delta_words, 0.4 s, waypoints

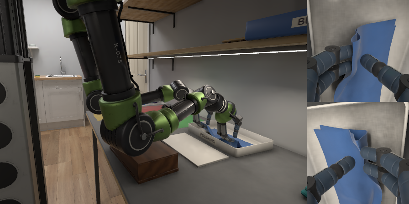R 327 290 736, 39 91 16, -84 42 -34, 8, tips 0 -12 144, 12 12 146, -12 14 146. L 261 289 898, 39 91 16, 84 -42 34, 7, tips 0 12 144, 12 -11 145, -12 -12 146. Base. Camera 1147, 0 20 98, 100 -1 0

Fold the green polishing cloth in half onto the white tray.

R left 16 up 23 near 6 tipnear 2 tipleft 5 open 22t500486501i500513500m500510501 L left 16 up 23 near 6 tipnear 1 tipleft 5 open 23t500514501i500487501m500488500 B500500500
